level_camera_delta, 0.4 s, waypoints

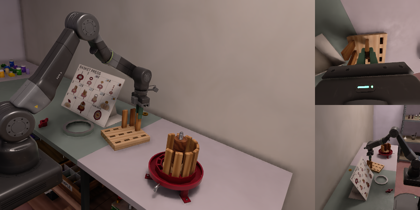R -43 524 1111, 0 100 0, 58 0 -81, 11. Base. Camera 643, 4 38 93, 99 -11 0

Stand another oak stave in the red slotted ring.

R503452491500495500489
